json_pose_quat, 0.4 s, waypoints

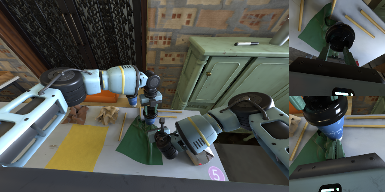R 452 -38 64, 73 22 -64, 30 -95 1, 2. L 495 -14 165, -16 -5 -99, 30 -95 0, 44. Base. Head 3 45. Camera 160 5 629, 71 4 -71, 5 -100 0
{"right": {"position": [0.452, -0.038, 0.064], "rotation": [0.058, -0.896, -0.138, -0.419], "gripper": 0.002}, "left": {"position": [0.495, -0.014, 0.165], "rotation": [0.012, 0.985, 0.153, -0.083], "gripper": 0.044}, "base": [0.000, 0.000, 0.000], "head": [0.054, 0.786]}

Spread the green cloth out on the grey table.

{"right": {"position": [0.451, -0.039, 0.077], "rotation": [0.058, -0.895, -0.138, -0.420], "gripper": 0.000}, "left": {"position": [0.494, -0.014, 0.156], "rotation": [0.011, 0.984, 0.153, -0.085]}}
